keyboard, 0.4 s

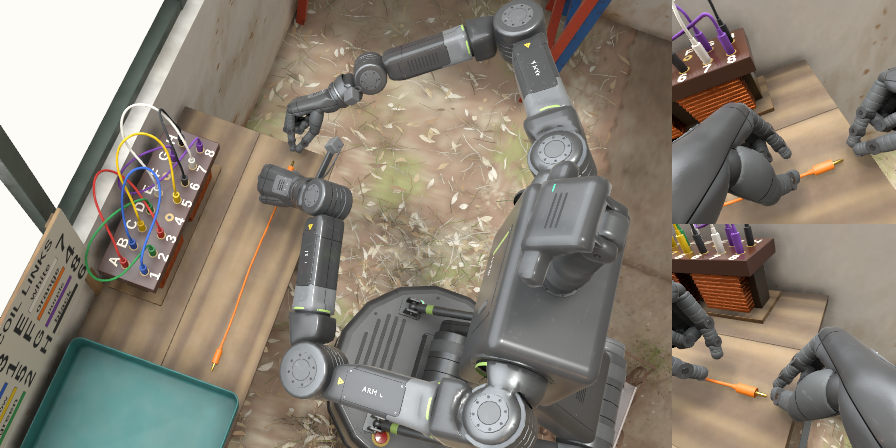R 70 1474 710, -20 74 -64, -96 0 29, 0, tips 15 40 124, 17 51 125, 7 43 69, -10 41 61, -21 40 55. L 43 1450 620, 10 93 35, 96 0 -29, 6, tips 15 -32 124, 16 -62 126, 6 -44 74, -10 -40 66, -21 -39 59. Base. Camera 1509, 10 94 34, 99 -10 0

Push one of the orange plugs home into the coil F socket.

L> f3 w1 x1
